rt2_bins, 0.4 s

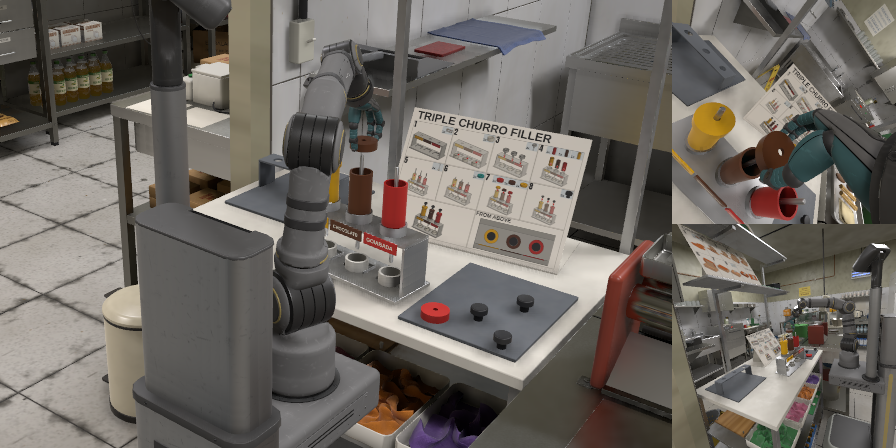R 456 151 295, 0 0 -100, 100 1 0, 50, tips 13 8 104, 20 71 105, 5 71 105. Base. Camera -981 -808 890, 74 53 -41, 59 -81 3

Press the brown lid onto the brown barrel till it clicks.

0 128 128 126 128 128 128 144 128 128 128 128 128 128 128 128 128 128 128 128
